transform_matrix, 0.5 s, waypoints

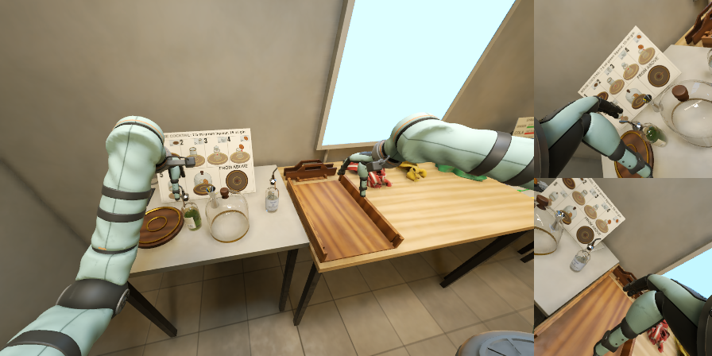R 446 -363 272, 0 0 -100, 100 0 0, 81, tips 13 -10 103, 18 89 104, 3 90 105. L 562 107 257, -1 0 -100, -100 0 1, 81, tips 13 10 103, 18 -89 104, 3 -90 105. Base. Head -15 32. Camera 128 -25 580, 77 -22 -61, -26 -97 2
right matrix: 0.000 1.000 0.000 0.446 1.000 0.000 0.003 -0.363 0.003 0.000 -1.000 0.272; gripper: 0.081; thumb: 0.013 -0.010 0.103; index: 0.018 0.089 0.104; middle: 0.003 0.090 0.105
left matrix: 0.002 -1.000 -0.007 0.562 -1.000 -0.002 0.003 0.107 -0.003 0.007 -1.000 0.257; gripper: 0.081; thumb: 0.013 0.010 0.103; index: 0.018 -0.089 0.104; middle: 0.003 -0.090 0.105
base: 0.000 0.000 0.000
head: -0.261 0.562

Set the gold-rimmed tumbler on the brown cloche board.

right matrix: 0.001 1.000 0.002 0.444 1.000 -0.001 0.002 -0.363 0.002 0.002 -1.000 0.273
left matrix: -0.047 -0.999 0.003 0.563 -0.999 0.047 0.012 0.125 -0.012 -0.002 -1.000 0.285
